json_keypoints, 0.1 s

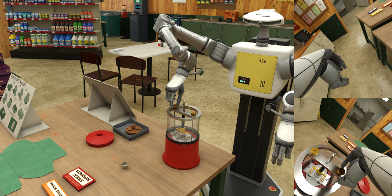R 580 -223 292, -1 -1 -100, 100 -8 -1, 19, tips 15 26 134, 17 75 135, 7 47 80, -11 43 71. L 599 275 204, 0 0 -100, -99 -17 0, 30, tips 15 -27 134, 25 -73 135, 7 -74 135, -11 -44 71. Base. Camera 1569 411 794, -72 -59 -37, -64 77 0
{"right": {"points": [581.3, -221.3, 412.4, 561.1, -221.2, 292.6, 599.7, -224.2, 292.3], "thumb": [14.6, 26.1, 133.7], "index": [16.6, 74.9, 135.3], "middle": [6.8, 47.0, 80.1], "ring": [-10.8, 43.4, 71.1]}, "left": {"points": [599.5, 274.8, 324.1, 574.9, 270.8, 204.1, 624.1, 279.3, 204.2], "thumb": [14.7, -27.3, 134.5], "index": [25.3, -73.2, 135.2], "middle": [6.7, -73.9, 135.4], "ring": [-10.8, -43.8, 71.3]}, "base": [0.0, 0.0, 0.000]}

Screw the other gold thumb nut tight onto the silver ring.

{"right": {"points": [580.7, -222.3, 412.7, 561.8, -228.8, 292.8, 598.3, -216.2, 292.6], "thumb": [15.3, 26.4, 133.7], "index": [16.5, 74.6, 135.3], "middle": [6.8, 47.2, 80.3], "ring": [-10.8, 43.0, 71.4]}, "left": {"points": [599.5, 274.4, 324.4, 574.7, 270.6, 204.4, 624.4, 279.1, 204.4], "thumb": [14.6, -26.6, 133.8], "index": [25.8, -72.4, 135.2], "middle": [6.7, -73.7, 135.3], "ring": [-10.8, -43.7, 71.4]}}
